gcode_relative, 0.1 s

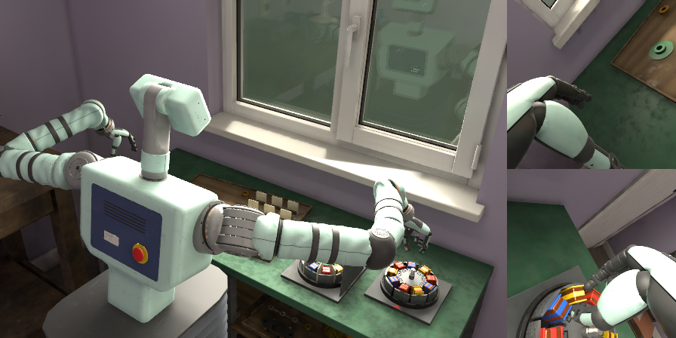R 569 -498 872, -3 -1 -100, 35 -94 0, 14, tips 12 21 104, 13 57 105, 5 38 54. L 356 458 970, 0 0 -100, -100 0 0, 81, tips 13 10 103, 18 -89 104, 3 -90 105. Base. Camera -662 -787 1782, 72 50 -49, 58 -82 1

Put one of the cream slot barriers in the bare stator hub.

T1 G91 G1 X0.0 Y0.0 Z0.0 A0.0 B0.0 C0.0 S14.2
